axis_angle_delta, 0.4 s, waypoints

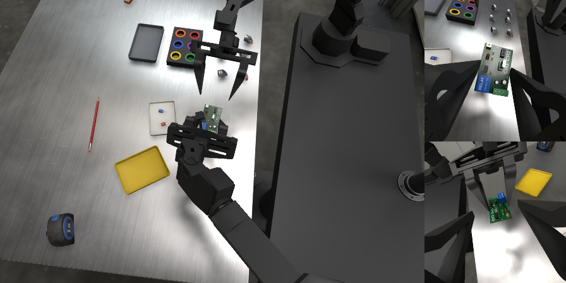R 394 -34 174, -1 81 -59, 100 -1 -3, 66. L 394 16 119, -2 -81 -58, -100 2 1, 44. Camera 352 303 679, 4 -39 -92, -97 -23 5

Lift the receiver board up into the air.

right position: 0.0 0.3 -0.1; rotation: 0.10 -0.99 0.09 0.5; gripper: 3.0
left position: 0.0 -0.1 0.0; rotation: -0.85 0.43 -0.30 0.2; gripper: 3.9
